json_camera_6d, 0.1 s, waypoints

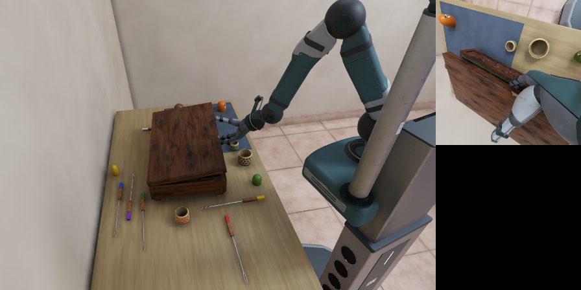R 4 -67 1126, -96 -13 26, 10 70 71, 96, tips 7 -10 123, 20 110 122, 4 111 125. Base. Camera 842, 0 -78 -63
{"arm": {"position": [0.004, -0.067, 1.126], "rotation": [0.268, -0.703, 0.659, 0.096, 0.700, 0.708], "gripper": 0.096, "thumb": [0.007, -0.010, 0.123], "index": [0.020, 0.110, 0.122], "middle": [0.004, 0.111, 0.125]}, "base": [0.000, 0.000, 0.000]}

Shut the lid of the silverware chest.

{"arm": {"position": [0.013, -0.054, 1.135], "rotation": [0.279, -0.706, 0.651, 0.056, 0.688, 0.723], "gripper": 0.096, "thumb": [0.007, -0.010, 0.123], "index": [0.020, 0.103, 0.125], "middle": [0.005, 0.104, 0.127]}, "base": [0.000, 0.000, 0.000]}
